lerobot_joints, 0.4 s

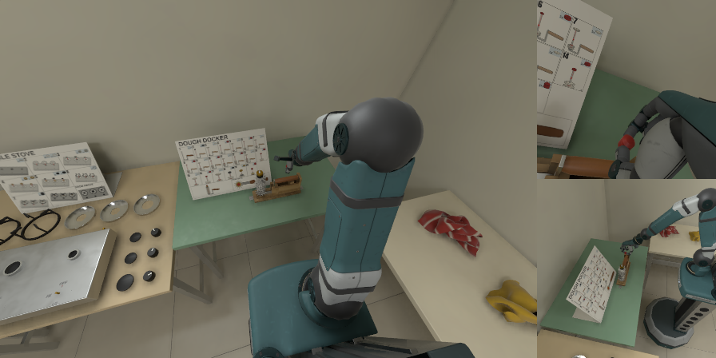R joints 6 15 127 0 19, 559 -25 177, 8 19 -98, 93 -36 0, 4, tips 18 33 106, 18 59 108, 6 45 62. Torso joints 691. Base. Head -10 50. Camera 16 160 778, 63 -11 -77, -17 -98 0
{"j1.pos": 5.7, "j2.pos": 14.9, "j3.pos": 126.7, "j4.pos": -0.5, "j5.pos": 19.1, "grip.pos": 4, "thumb_x.pos": 17.8, "thumb_y.pos": 32.7, "thumb_z.pos": 106.3, "index_x.pos": 18.1, "index_y.pos": 59.2, "index_z.pos": 108.0, "middle_x.pos": 6.5, "middle_y.pos": 44.8, "middle_z.pos": 62.4, "t1.pos": 690.6, "forward.pos": 0.0, "left.pos": 0.0, "turn_left.pos": 0.0, "pan.pos": -10.0, "tilt.pos": 50.1}

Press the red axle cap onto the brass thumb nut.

{"j1.pos": -5.7, "j2.pos": 6.5, "j3.pos": 131.7, "j4.pos": 3.2, "j5.pos": 19.6, "grip.pos": 0, "thumb_x.pos": 18.1, "thumb_y.pos": 37.4, "thumb_z.pos": 104.1, "index_x.pos": 19.2, "index_y.pos": 53.3, "index_z.pos": 105.0, "middle_x.pos": 6.5, "middle_y.pos": 44.8, "middle_z.pos": 62.3, "t1.pos": 690.6, "forward.pos": 0.0, "left.pos": 0.0, "turn_left.pos": 0.0, "pan.pos": -10.0, "tilt.pos": 50.1}
